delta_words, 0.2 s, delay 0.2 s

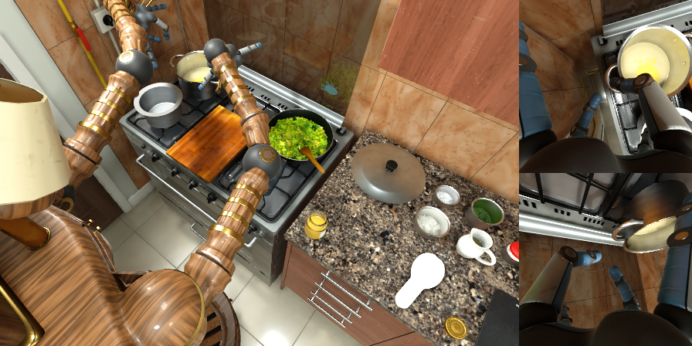R -132 841 1077, 6 74 67, -55 -54 64, 28, tips 0 -24 179, 143 0 160, 0 23 179, -146 0 158. L -444 831 1274, 40 86 32, 91 -35 -22, 28, tips 0 24 179, 146 0 157, 0 -23 179, -145 0 158. Camera 1946, -1 83 55, 100 1 0

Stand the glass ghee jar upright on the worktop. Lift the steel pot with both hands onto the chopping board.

R left 15 down 51 away 27 tipaway 1 open 1t500500500i504500496m500501501r500500500 L right 7 down 56 away 13 ccw 2 tipright 1 open 1t500500500i500500500m500500500r499500499
